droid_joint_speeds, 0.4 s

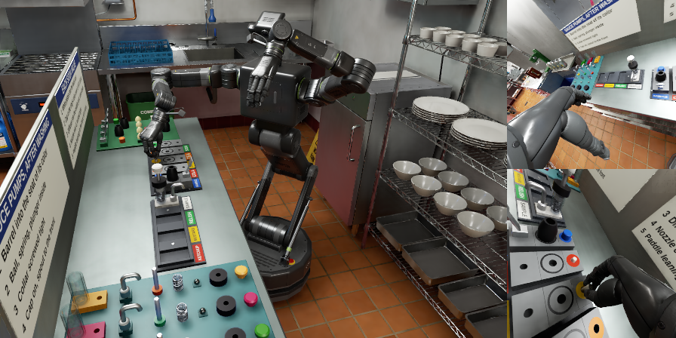R joints 85 62 -85 111 56 -64 56, 515 -272 970, 3 2 -100, 100 0 3, 2, tips 14 38 125, 24 56 127, 6 53 125, -10 43 56, -22 42 51. L joints 129 43 -83 102 92 -97 60, 438 165 1274, 0 0 -100, -100 0 0, 96, tips 15 12 123, 21 -106 124, 4 -106 125, -13 -107 122, -28 -104 102. Torso joints 304. Base. Camera 1510 761 1705, -75 -43 -50, -50 86 2

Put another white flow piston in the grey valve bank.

[-0.07, -0.01, -0.02, -0.01, -0.08, 0.06, 0.04, 0.99, 0.000, 0.000, 0.000, 0.000, 0.000, 0.000, 0.000, 0.000, 0.000, 0.000, 0.000, 0.000, 0.000, 0.000, 0.000, 0.00, 0.00, 0.00, 0.00, 0.00, 0.00, 0.00, 0.00, 0.000, 0.000, 0.000, 0.000, 0.000, 0.000, 0.000, 0.000, 0.000, 0.000, 0.000, 0.000, 0.000, 0.000, 0.000, 0.000, 0.000, 0.000, 0.000]
